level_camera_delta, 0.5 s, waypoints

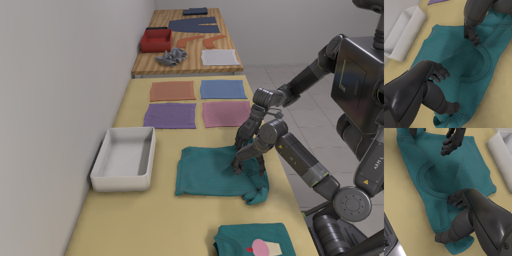R 235 792 1093, 22 97 14, -82 26 -50, 80, tips 15 -1 125, 21 94 126, 4 94 125, -13 95 122, -28 95 106. L 196 765 911, 14 99 -8, 82 -16 -56, 66, tips 15 -6 124, 21 -86 126, 4 -87 125, -12 -86 121, -28 -87 109. Base. Camera 823, -1 53 85, 100 3 0

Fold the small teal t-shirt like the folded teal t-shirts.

R500500500500500500499t500500500i500500500m500500500r500500500l500500500 L392511570513543513494t500496500i500503500m500502500r500501500l500499500 B500500500
